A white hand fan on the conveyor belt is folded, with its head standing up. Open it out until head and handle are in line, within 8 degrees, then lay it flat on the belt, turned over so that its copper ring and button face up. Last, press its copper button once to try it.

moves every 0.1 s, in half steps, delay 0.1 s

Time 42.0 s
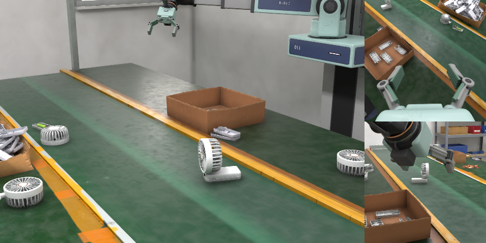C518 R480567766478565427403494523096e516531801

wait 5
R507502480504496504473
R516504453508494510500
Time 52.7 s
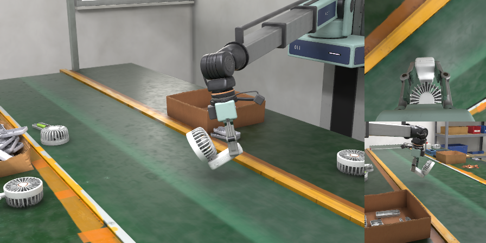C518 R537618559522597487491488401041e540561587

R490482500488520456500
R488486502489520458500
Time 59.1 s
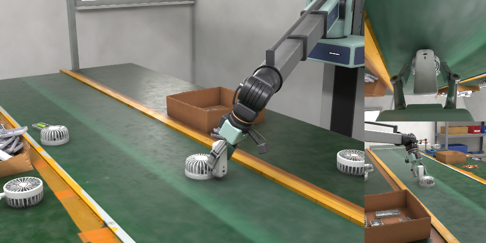C518 R528628561460587530440500420069e560573567

R500506500525500533500
R502504498519500527500
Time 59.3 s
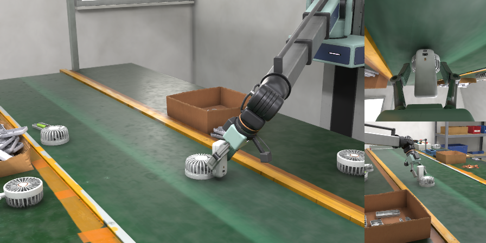C518 R528628561451579537440500420069e565578563

hold
hold
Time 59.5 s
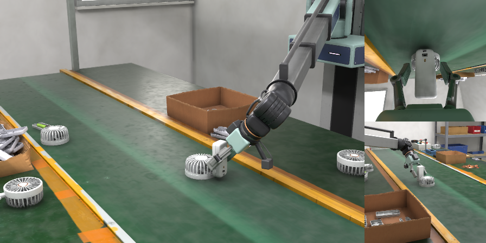C518 R528628561445573541440500420069e568582560

hold
hold
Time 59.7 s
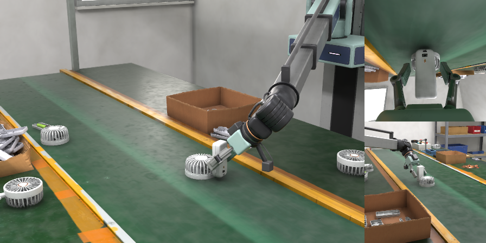C518 R528629561444571542440500420069e570583560

hold
hold
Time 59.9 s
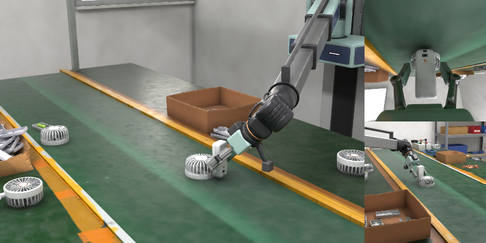C518 R528629561444571542440500420069e570583560

hold
hold
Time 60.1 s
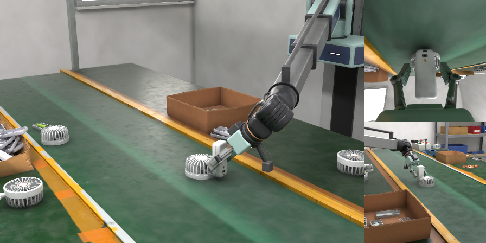C518 R528629561444571542440500420069e570583560

hold
R500500500500500500460
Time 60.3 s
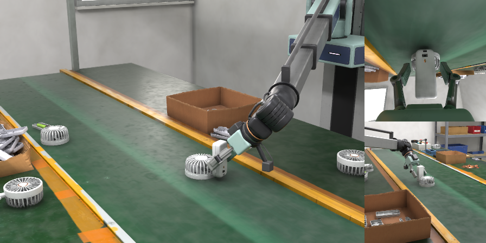C518 R528629561444571542440500420069e570583560

R500500500500500500460
R500500500500500500460
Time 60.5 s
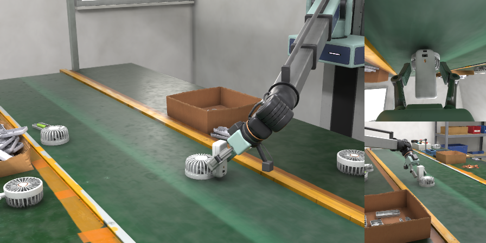C518 R528629561444571542440500420050e570583560

R500500500500500500460
R500500500500500500490
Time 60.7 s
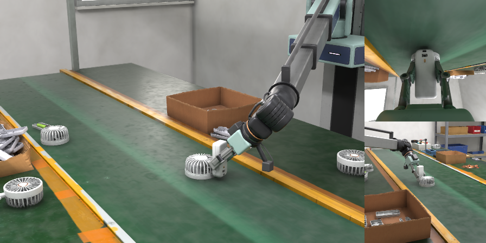C518 R529629561444571542440500420041e570583560

R500492500498500496490
R502480498494500490490
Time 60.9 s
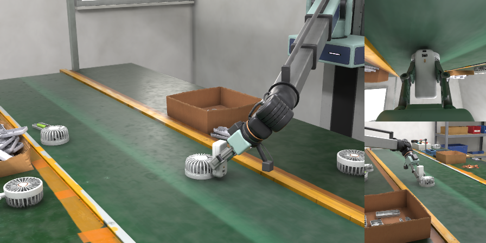C518 R529629561444571542440500420041e570583560

R504466498485500481500
R504454498477500471500
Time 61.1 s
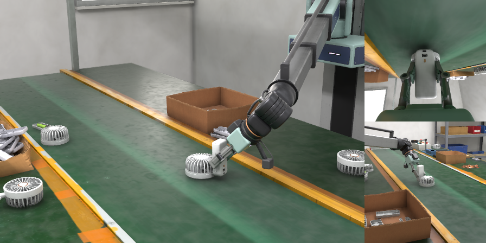C518 R529626560447575539440500420041e568579561

R502448500473500465500
R500448500471500461500
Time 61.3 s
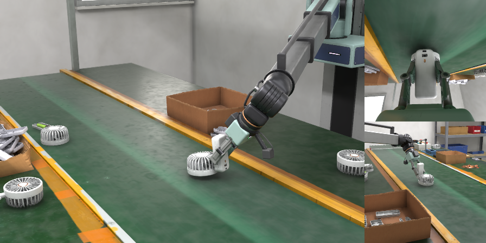C518 R529623560453581535440500420041e567575562

R502452498471500461500
R502456498471500461500
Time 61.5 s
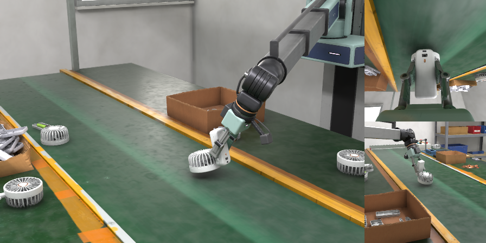C518 R529619560462588528440500420041e562567566

R500460500471500461500
R500464500471500461500
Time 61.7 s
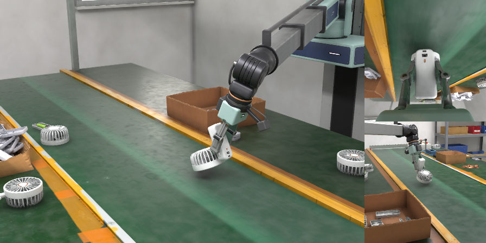C518 R529615560473594520440500420041e557561570

R500470500471500461500
R502472498471500461500
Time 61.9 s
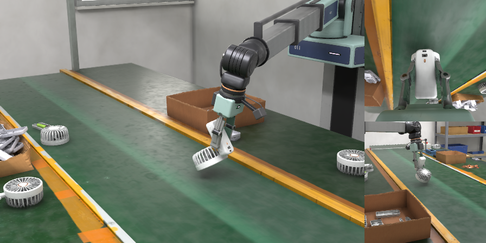C518 R529612560487599509440500420041e549554577

R500478500471500461500
R500482500471500461500
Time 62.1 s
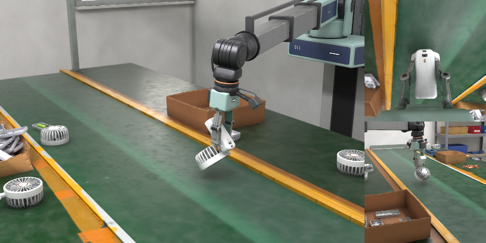C518 R530610560495600503440500420041e546552579

R500486500471500459500
R502488498471500459500
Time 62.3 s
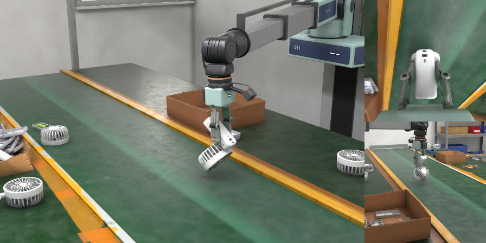C518 R530609560507600495440500420041e540551583

R502494498471500461500
R502498498471500461500
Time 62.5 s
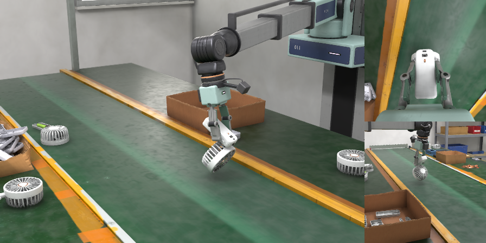C518 R530608560521596484440500420041e532551589

R502502498471500461500
R502506498471500461500
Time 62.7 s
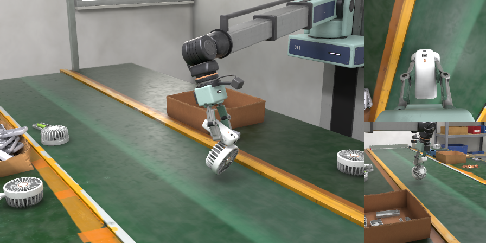C518 R530608560529593478440500420041e529552591

R502512498471500461500
R504514498471500461500
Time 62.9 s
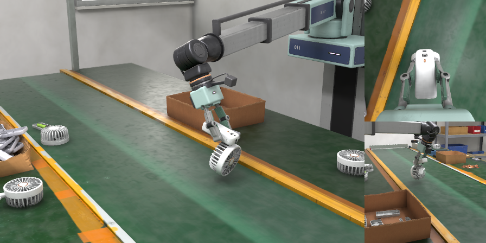C518 R530608559539587470440500420041e524556595

R502518498471500461500
R504520498471500461500
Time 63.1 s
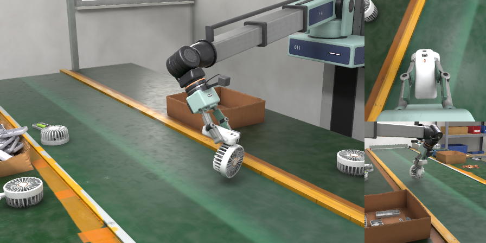C518 R530610559549579463440500420041e519560599

R502522498471500461500
R504520498471500459500
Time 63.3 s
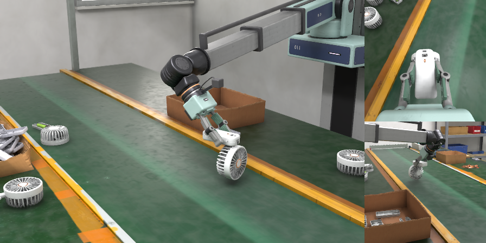C518 R531611559557570457440500420041e515567602

R504520498471500459500
R504522498471500461500
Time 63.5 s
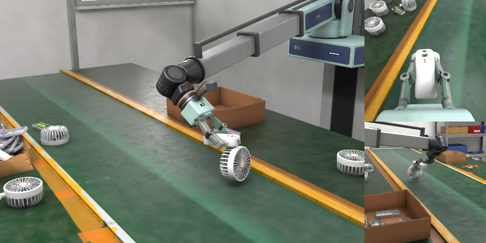C518 R531613559565558451440500420041e511574604

R504520498475500465500
R504518498479500473500
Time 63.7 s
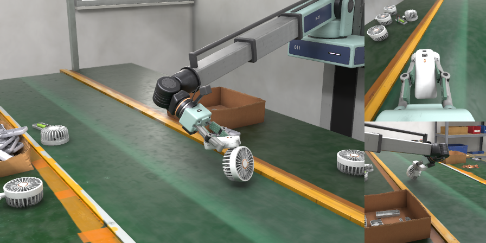C518 R532616559572544446440500420041e507585607

R502510498485500483500
hold
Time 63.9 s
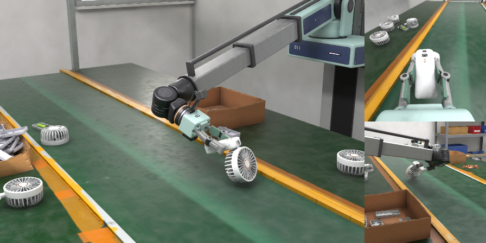C518 R532616558574537444440500420041e506588608

R500502500498500496500
hold
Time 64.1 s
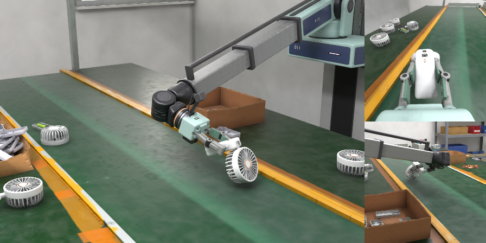C518 R532617558575534444440499420041e506591608

hold
hold
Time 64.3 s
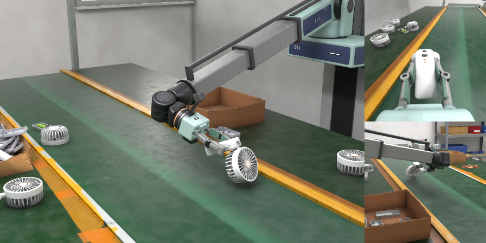C518 R532617558575534444440500420041e505592608

hold
hold
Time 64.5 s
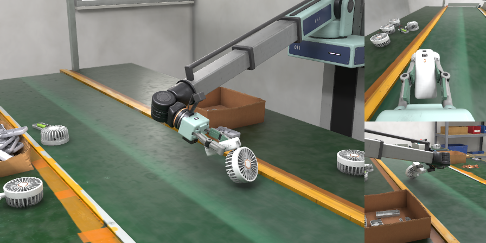C518 R532617558575534444440500420041e505592608

hold
hold
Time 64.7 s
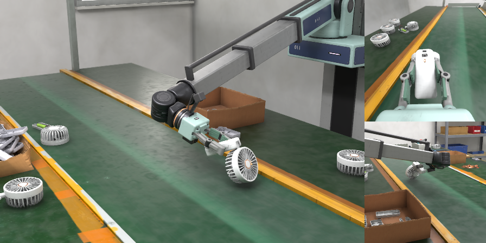C518 R532617558575534444440500420041e505592608

hold
hold
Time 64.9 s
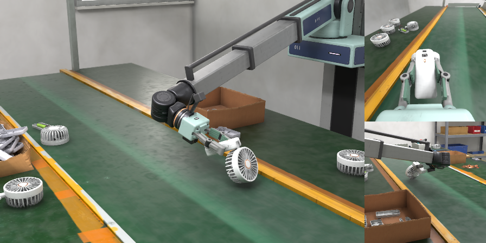C518 R532617558575534444440500420041e505592608

R496504504
R488508508
